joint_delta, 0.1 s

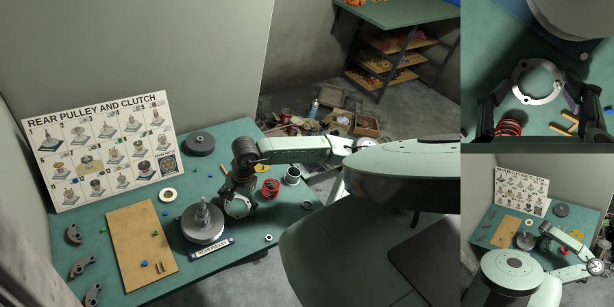R joints 65 96 -77 138 -76 95 -46, 539 28 864, 0 0 -100, 86 51 0, 94. Torso joints 611. Base. Camera 51 379 1699, 60 -37 -71, -46 -88 7

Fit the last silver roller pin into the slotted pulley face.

R499506513458510515457497
